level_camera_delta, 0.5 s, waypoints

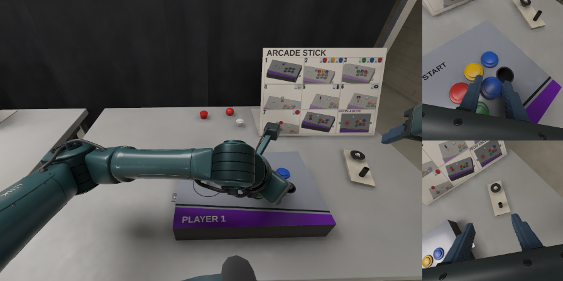R 380 245 282, 23 78 58, 93 0 -37, 60. L 147 368 287, 55 72 42, 61 0 -79, 33. Base. Camera 455, 0 65 76, 100 0 0

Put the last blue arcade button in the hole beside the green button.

R500500500 L499511500500500500467 B500500500
